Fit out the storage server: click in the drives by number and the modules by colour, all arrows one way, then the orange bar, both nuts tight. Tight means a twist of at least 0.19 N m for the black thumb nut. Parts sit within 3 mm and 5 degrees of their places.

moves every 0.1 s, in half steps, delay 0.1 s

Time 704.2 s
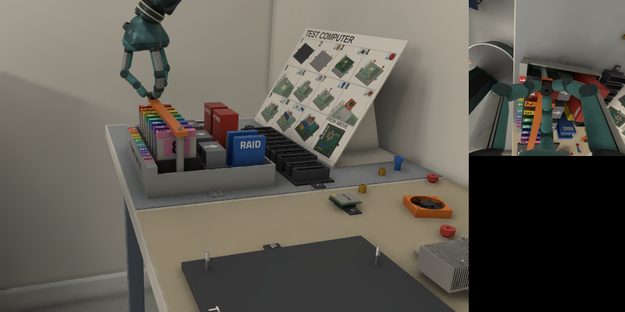C519 R454550507510599501599489503023t500480649i517510650m482510651e426478456

R498500499500502500500t500494503i504502502m501499502
Ri504502502m502499501
R500500500500504500500m504498500
R502500501500508500500t500507498i492495497m509495496
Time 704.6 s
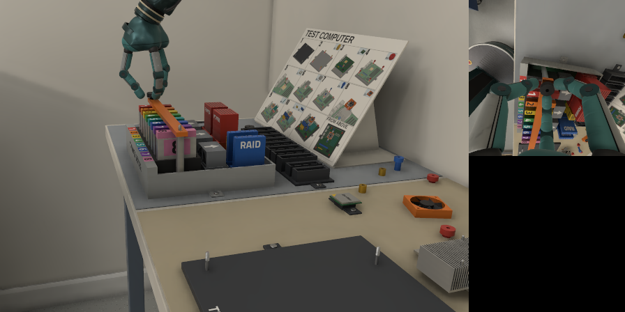C519 R454550506510599500599490502029t500475652i520512652m483510653e425478456

R501500503500516500500t500522490i474485484m526485483
R499498502500530500500t500533480i462478468m538478466
R499498502500544500500t500532478i461478464m540477460
R498496504501556498500t500531479i462478465
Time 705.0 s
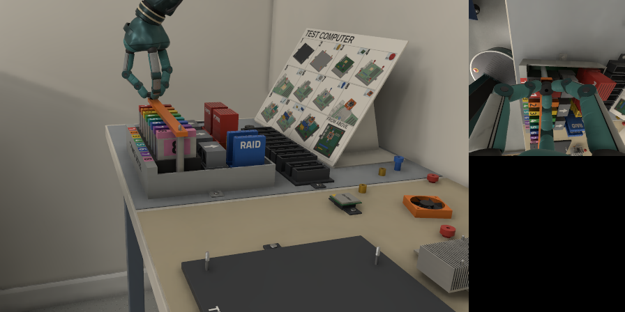C519 R455551506510599498598490485017t500481650i515509650m487508651e425479455

R498496504501564498500i463479466m538478462
R498496504503570499500
R500496504503570499500
R500496504501570498500
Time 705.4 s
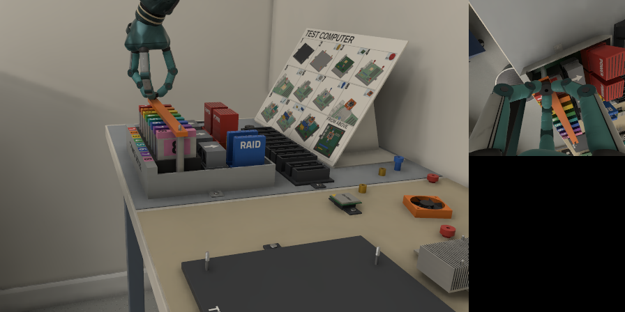C519 R455551506508599493580489441017t500482650i515509650m487508651e422485450

R500496504501566498500
R500496504501540498500
R500496504501514498500
hold
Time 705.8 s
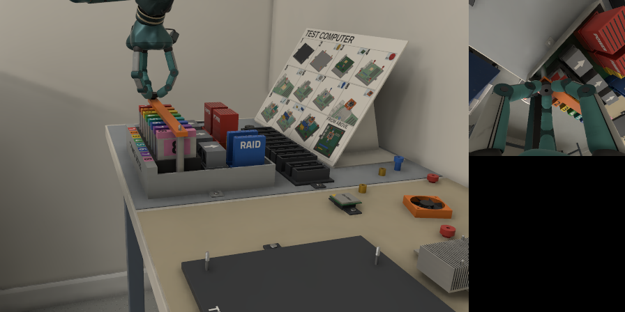C519 R454551506505599490552489416017t500482650i515509650m487508651e419489446

hold
R500496504500528500500
R502496505500556500500
R503496503501568498500
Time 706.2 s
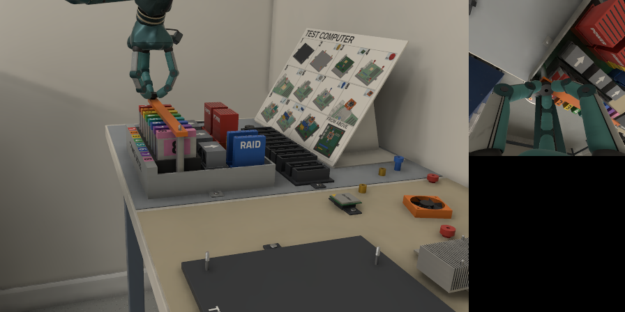C519 R454551506503599490539489409017t500482650i515509650m487508651e418489445

R503496503501570498500
R503496503501570498500
R505496504499564497500
R505496504499540497500
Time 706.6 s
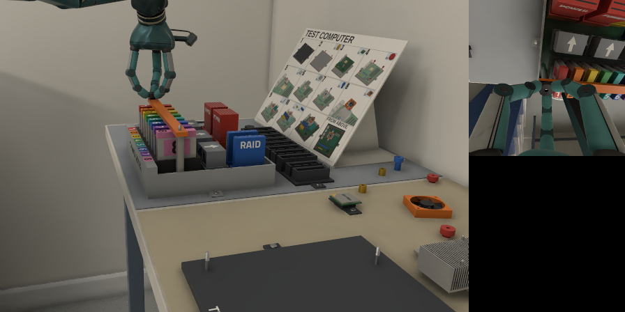C519 R454551506498599490489489401017t500482650i515509650m487508651e414492443

R505496504501516498500
hold
hold
Rt500524486i470483477m532481473
R503496503499498497500t500509496i488494494m512493493
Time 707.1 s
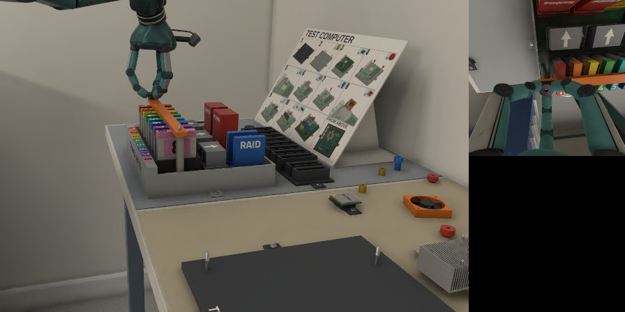C519 R454551506497599490477490403017t500482650i515509650m487508651e413493442

R503496503499496497500t500499500i500500501m500500501
R504496502500496500500t500499500i501500500m499500500
R504498502500492500500t500498499i501500499m499500499
R502500501498478499500t500499500
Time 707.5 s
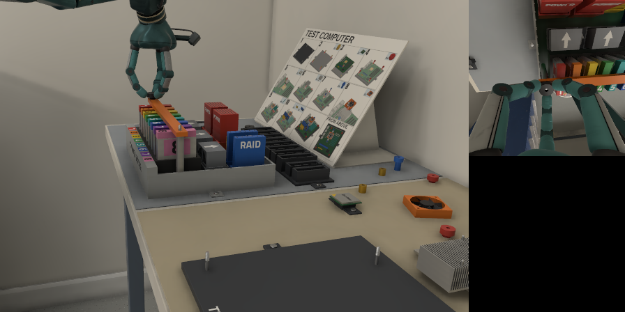C519 R454550506497599490479490403022t500480650i517510651m484509653e413493442

R500500500498440499500
R498500499500404500500t500501500m502499499
R500500500500388500500t500502499m502499499
R500500500500384500500t500502500
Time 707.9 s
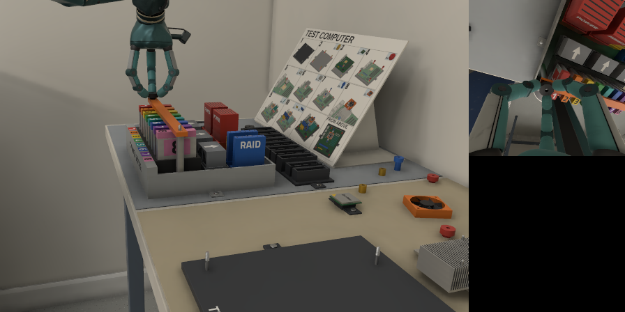C519 R454550507504599490530489405023t500479650i517510650m483510651e416491444

R500500500499382502500
R499500497499382502500t500501500m503498499
R499500497499382502500
R499500497497390501500t500502499
